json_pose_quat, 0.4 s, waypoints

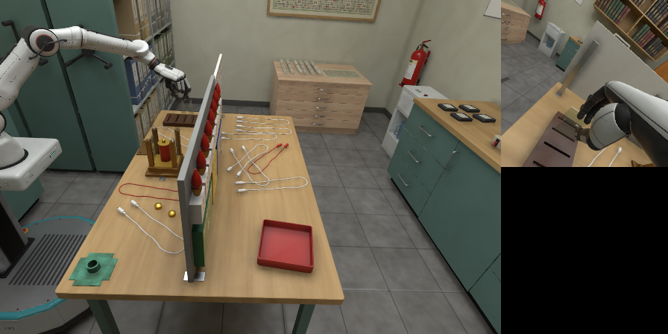R 683 513 148, 16 -1 -99, 99 -2 16, 18, tips 21 47 177, 33 86 178, 9 86 178, -14 57 93, -31 55 85. Base. Camera 993 -990 753, 5 82 -57, 100 -2 6
{"arm": {"position": [0.683, 0.513, 0.148], "rotation": [0.058, 0.711, 0.699, 0.053], "gripper": 0.018, "thumb": [0.021, 0.047, 0.177], "index": [0.033, 0.086, 0.178], "middle": [0.009, 0.086, 0.178], "ring": [-0.014, 0.057, 0.093], "little": [-0.031, 0.055, 0.085]}, "base": [0.000, 0.000, 0.000]}

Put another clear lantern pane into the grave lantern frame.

{"arm": {"position": [0.686, 0.514, 0.119], "rotation": [0.060, 0.711, 0.699, 0.054], "index": [0.033, 0.086, 0.177], "ring": [-0.014, 0.057, 0.094], "little": [-0.030, 0.055, 0.084]}}
